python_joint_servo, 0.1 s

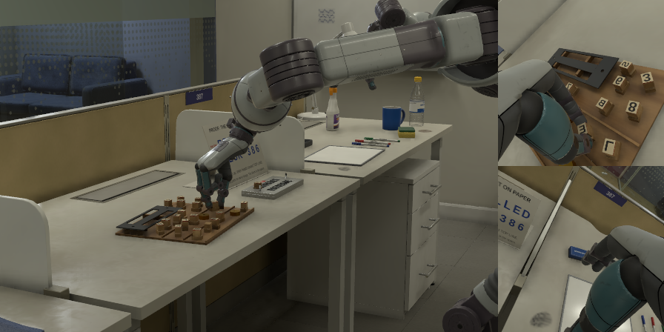R joints 77 55 -34 129 52 -97 51, 648 -248 288, 0 0 -100, 100 0 0, 119, tips 21 -14 152, 30 130 154, 6 130 155. L joints 106 64 -100 109 46 -93 127, 669 443 40, 1 0 -100, -27 -96 0, 3, tips 21 -40 153, 24 -73 155, 9 -53 81. Torso joints 419. Base. Camera -602 2032 555, 58 -79 -20, -81 -59 0
right.servo_j([1.350, 0.965, -0.600, 2.254, 0.903, -1.700, 0.887])
right.gripper.move(0.119)
right.move_thumb(0.021, -0.014, 0.152)
right.move_index(0.030, 0.130, 0.154)
right.move_middle(0.006, 0.130, 0.155)
left.servo_j([1.847, 1.111, -1.749, 1.907, 0.802, -1.622, 2.213])
left.gripper.move(0.003)
left.move_thumb(0.021, -0.040, 0.153)
left.move_index(0.024, -0.073, 0.155)
left.move_middle(0.009, -0.053, 0.081)
torso.move(0.419)
base.move(0.000, 0.000, 0.000)

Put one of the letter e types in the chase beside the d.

right.servo_j([1.348, 0.965, -0.600, 2.254, 0.902, -1.699, 0.887])
left.servo_j([1.890, 1.118, -1.755, 1.932, 0.827, -1.646, 2.198])
left.gripper.move(0.000)
left.move_thumb(0.022, -0.053, 0.148)
left.move_index(0.026, -0.059, 0.151)
left.move_middle(0.009, -0.055, 0.079)
